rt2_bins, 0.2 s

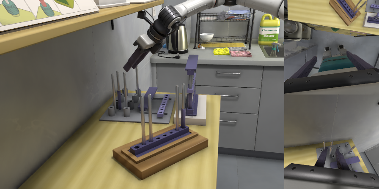R 618 -444 205, 55 -40 -73, -58 -81 0, 34. L 210 35 327, 0 0 -100, 0 -100 0, 128. Camera 600 649 493, -2 -94 -35, -100 4 -4

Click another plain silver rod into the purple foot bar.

0 129 127 128 128 128 128 187 128 128 128 128 128 128 0
